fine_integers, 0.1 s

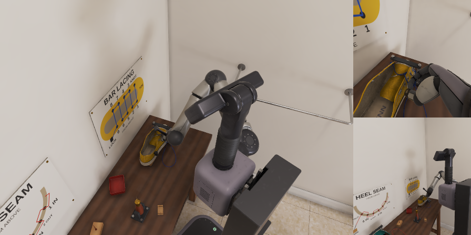R 442 -86 110, 52 29 -81, 27 -95 -17, 0, tips 15 34 91, 16 41 91, 5 37 57, -8 34 51. Base. Camera -161 426 1098, 48 -49 -73, -71 -71 0
44168,-8568,11019,-27602,-3057,-8381,0,1471,3382,9091,1642,4099,9135,528,3689,5663,-825,3370,5063,0,0,0

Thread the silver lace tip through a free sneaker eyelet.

43765,-9073,13155,-28312,-3249,-6733,0,1730,4916,8127,1960,2753,8067,526,3686,5489,-826,3420,4863,-17,-7,1
